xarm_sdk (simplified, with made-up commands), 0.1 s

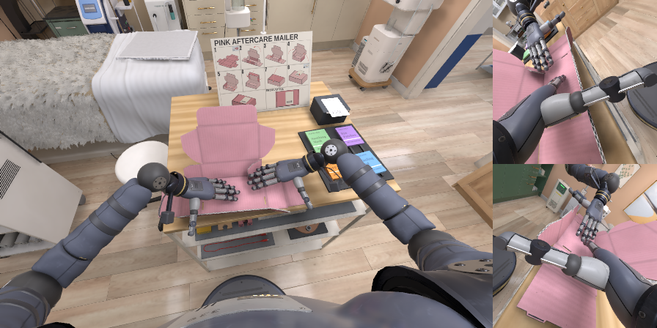R 437 -169 871, 1 20 -98, 4 98 20, 96, tips 122 3 33, 27 144 97, 5 156 99, -18 151 90, -40 123 86. L 409 86 870, 1 7 -100, -15 99 7, 96, tips 122 -1 31, 28 -146 94, 5 -160 94, -16 -148 93, -39 -123 85. Base. Head -8 54. Camera 120 -10 1481, 58 -8 -81, -14 -99 0
right.set_servo_cartesian([436.9, -169.0, 871.0, 168.7, 0.4, 177.7])
right.set_gripper_position(850)
right.move_thumb(122.5, 2.8, 32.6)
right.move_index(26.6, 143.6, 96.5)
right.move_middle(4.8, 156.2, 99.0)
right.move_ring(-18.4, 150.6, 90.2)
right.move_little(-39.6, 122.7, 85.6)
left.set_servo_cartesian([408.5, 86.0, 869.9, 176.0, 0.9, -171.7])
left.set_gripper_position(850)
left.move_thumb(122.0, -1.1, 30.9)
left.move_index(27.8, -146.1, 93.7)
left.move_middle(5.2, -159.7, 93.7)
left.move_ring(-16.3, -148.5, 93.2)
left.move_little(-38.6, -123.2, 85.2)
base.move(0.0, 0.0, 0.0)
head.move(-8.1, 54.1)

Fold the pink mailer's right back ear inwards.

right.set_servo_cartesian([427.5, -185.9, 870.9, 169.1, -0.1, 175.7])
right.move_thumb(122.3, 0.7, 31.5)
right.move_index(26.7, 143.9, 96.2)
right.move_middle(4.4, 156.7, 98.4)
right.move_ring(-18.4, 149.2, 92.6)
right.move_little(-39.6, 121.7, 86.6)
left.set_servo_cartesian([405.7, 89.2, 857.9, 171.1, 0.0, -172.1])
left.move_thumb(122.0, -1.0, 31.0)
left.move_index(29.3, -142.5, 97.5)
left.move_middle(5.8, -148.2, 107.5)
left.move_ring(-19.3, -152.4, 87.2)
